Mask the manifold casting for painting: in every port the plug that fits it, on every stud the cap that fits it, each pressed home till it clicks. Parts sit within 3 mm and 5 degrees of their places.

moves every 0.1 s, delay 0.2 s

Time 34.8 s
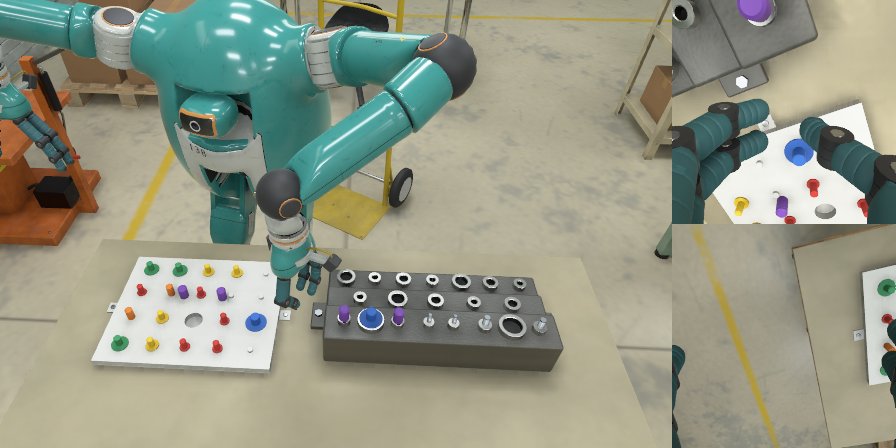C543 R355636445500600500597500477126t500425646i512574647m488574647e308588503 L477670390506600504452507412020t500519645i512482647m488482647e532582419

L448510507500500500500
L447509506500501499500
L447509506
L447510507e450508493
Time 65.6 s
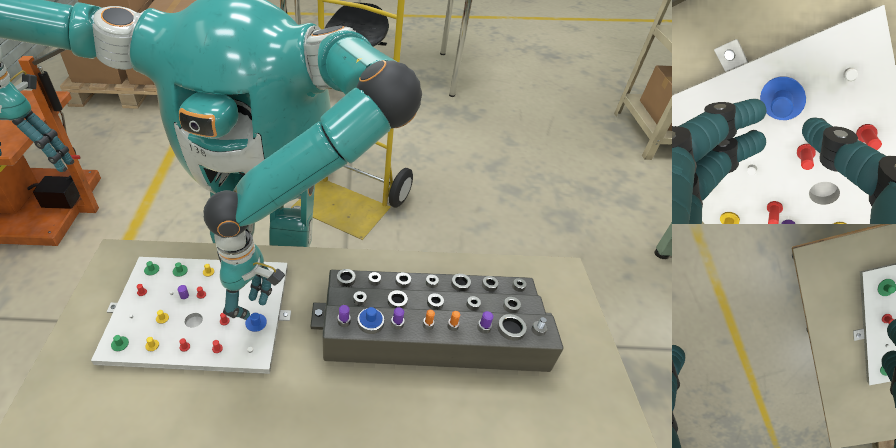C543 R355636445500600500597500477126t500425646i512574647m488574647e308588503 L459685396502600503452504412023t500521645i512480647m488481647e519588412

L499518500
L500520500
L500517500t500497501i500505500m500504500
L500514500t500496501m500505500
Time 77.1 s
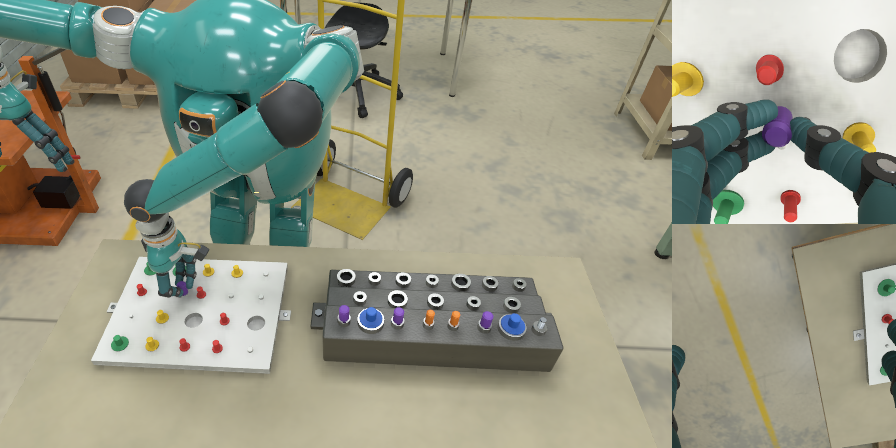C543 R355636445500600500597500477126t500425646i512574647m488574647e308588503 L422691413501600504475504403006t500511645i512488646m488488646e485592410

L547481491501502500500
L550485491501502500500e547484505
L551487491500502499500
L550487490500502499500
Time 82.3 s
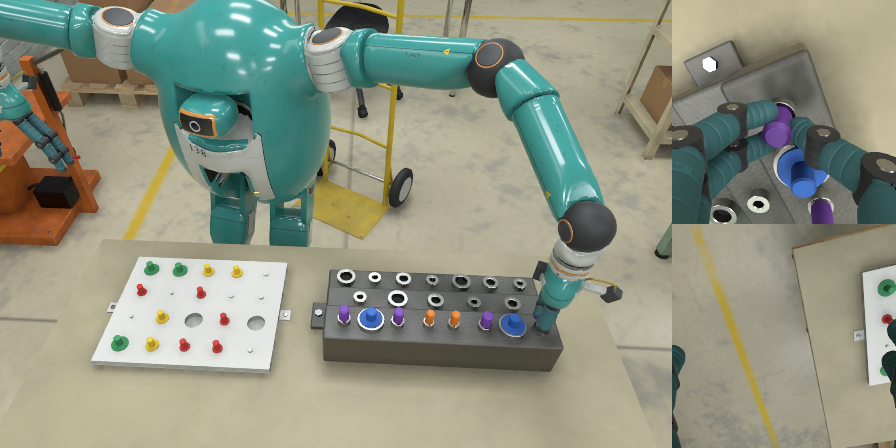C543 R355636445500600500597500477126t500425646i512574647m488574647e308588503 L588677379502600503452504412006t500511645i512488646m488488646e565593444

hold
L500500500t500488495i500511496m500510497
L499501500t500496499i500504499m500503499
L499500500t500501500i500499500m500499500
L500497500t500502500i500498500m500498500
L500491500t500503499i500497499m500497499
L498484500t500499499i500501499m500501499
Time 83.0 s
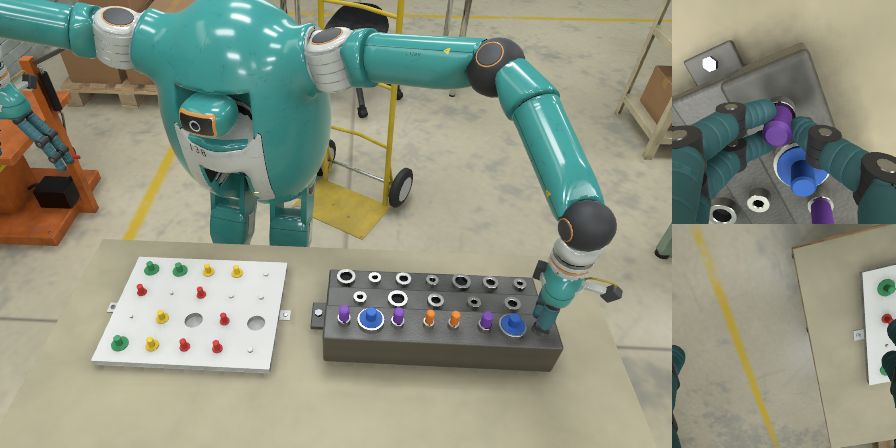C543 R355636445500600500597500477126t500425646i512574647m488574647e308588503 L588676379502600503452504412010t500513646i512486647m488486647e565593444

L488480502t500502500i500498500m500498500
L476482504500501500500t500504500i500499500m500499500
L462489505500505500500
L451496506500510500500t500503500i500499500
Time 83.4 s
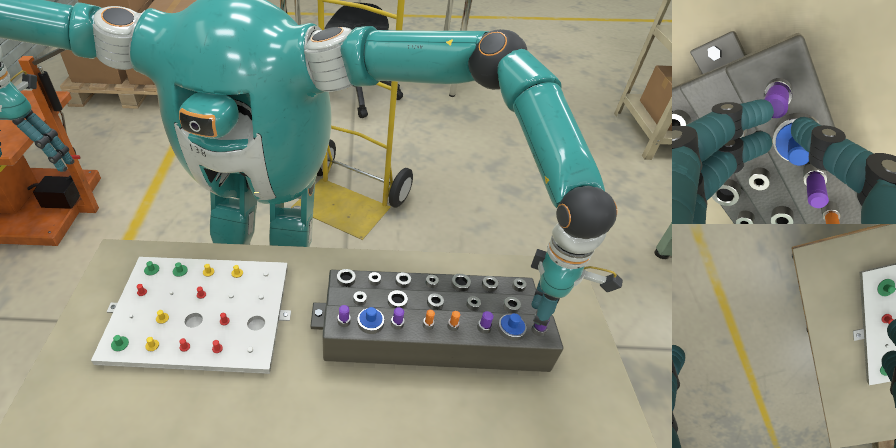C543 R355636445500600500597500477126t500425646i512574647m488574647e308588503 L582669379502600503451504413014t500515645i512484646m488484646e567590448

L445499506500512499500
L445500506500512499500
L444501507500512500500e497495498
L445500507500512500500e495494494
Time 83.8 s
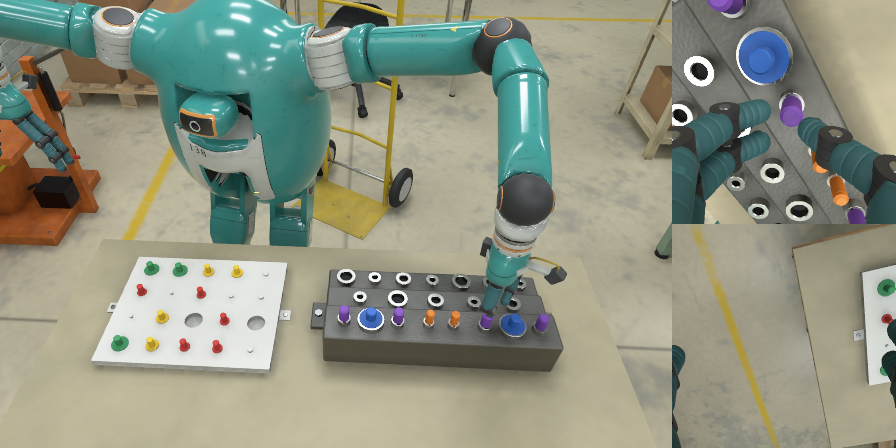C543 R355636445500600500597500477126t500425646i512574647m488574647e308588503 L559667382505600502437504422017t500518645i512483646m488484646e568588452

L445500507500512500500e492494490
L445501507500513500500
L445500507501513500500
L445499507500512500500
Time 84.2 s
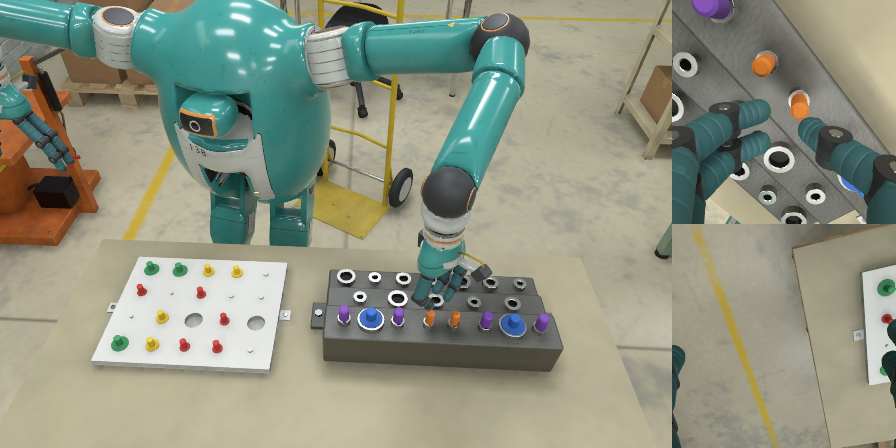C543 R355636445500600500597500477126t500425646i512574647m488574647e308588503 L535668386506600501424505435017t500518645i512483646m488484646e565585448

L445501507500512500500
L445501507500512500500
L444500507500512500500e473492473
L445501507500512500500e469490473
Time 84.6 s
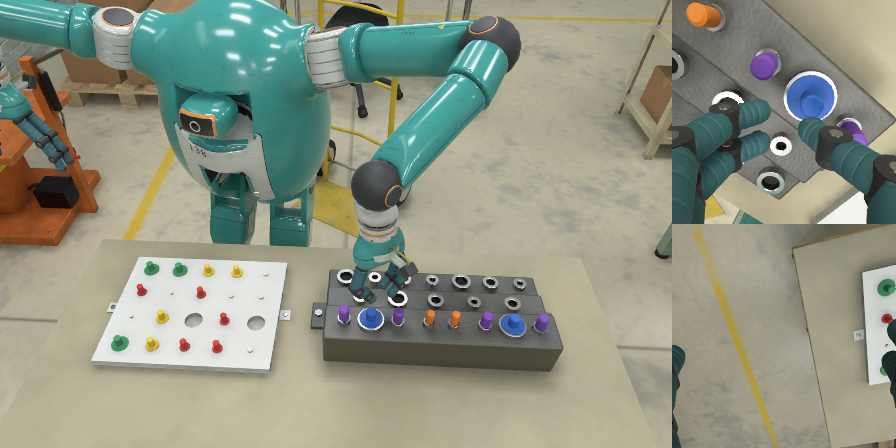C543 R355636445500600500597500477126t500425646i512574647m488574647e308588503 L511668390507600499413506451017t500518645i512483646m488484646e558583438

L445504507500513499500e467494472
L447510507500513499500e464500471
L447515506500512500500e462502472
L447517506499512500500
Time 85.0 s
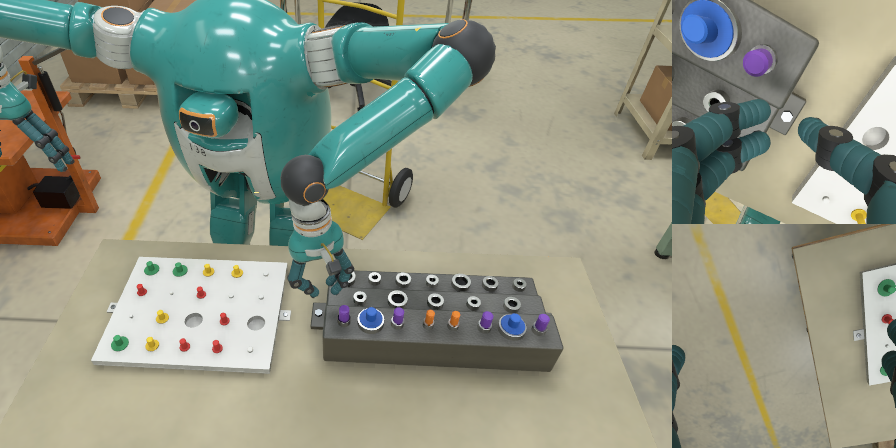C543 R355636445500600500597500477126t500425646i512574647m488574647e308588503 L487670393509600498405507468017t500518645i512483646m488484646e542581426

L448519507499512500500
L448519507500512500500
L448519507500513500500e451511481
L450518507499513500500e452510485
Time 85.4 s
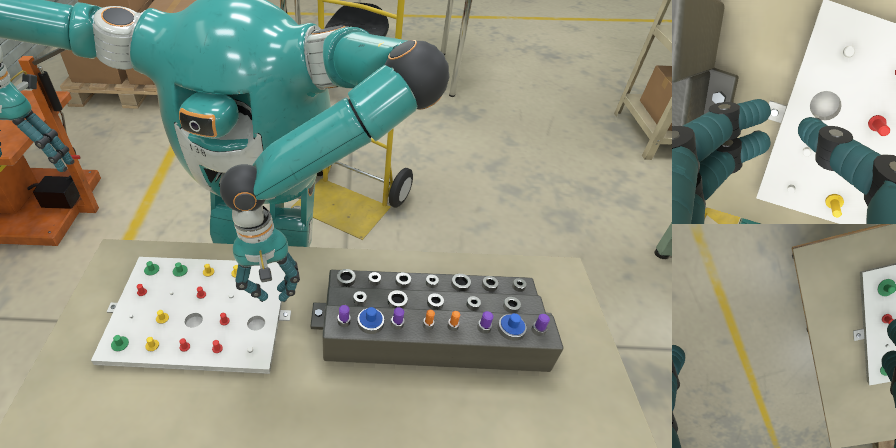C543 R355636445500600500597500477126t500425646i512574647m488574647e308588503 L464678396509600496401508486017t500518645i512483646m488484646e523584415

L456516506499512500500
L466513505500511499500
L481506502500507500500
hold
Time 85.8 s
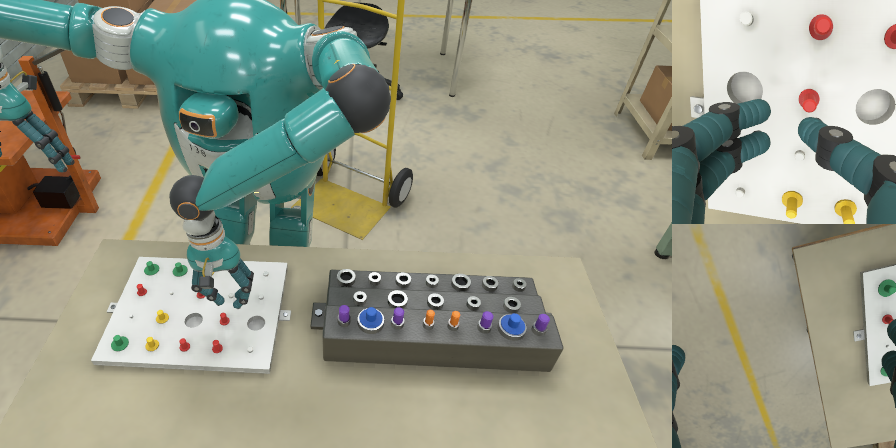C543 R355636445500600500597500477126t500425646i512574647m488574647e308588503 L445685399509599494401510504017t500518645i512483646m488484646e504589410

L500500500
hold
L500502500
L500510501
